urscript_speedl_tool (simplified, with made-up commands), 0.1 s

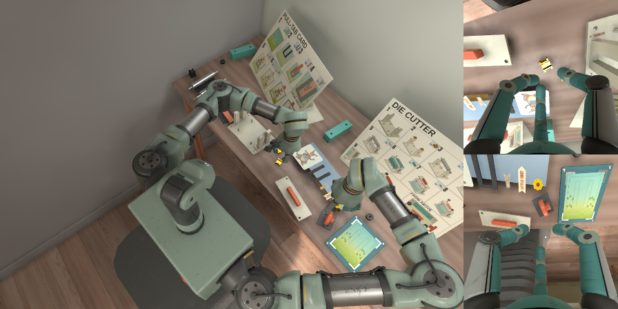R 335 925 328, 0 100 0, 8 0 -100, 45, tips 0 -31 146, 27 15 147, -26 15 147. L 200 1031 569, -1 100 0, -81 -1 59, 26, tips 0 39 147, 10 -6 146, -11 -6 146. Base. Camera 1110, -1 87 49, 100 1 0

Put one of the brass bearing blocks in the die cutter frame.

right: speedl(in_tool([0.000, 0.000, 0.000, 0.00, 0.00, 0.00]), a=5)
right: rq_move(172)
right: set_thumb([0.000, 0.000, 0.000])
right: set_index([0.000, 0.000, 0.000])
right: set_middle([0.000, 0.000, 0.000])
left: speedl(in_tool([-0.002, 0.004, 0.122, 0.00, 0.00, 0.00]), a=5)
left: rq_move(209)
left: set_thumb([0.000, 0.000, 0.000])
left: set_index([0.000, 0.000, 0.000])
left: set_middle([0.000, 0.000, 0.000])
set_base([0.000, 0.000, 0.00])
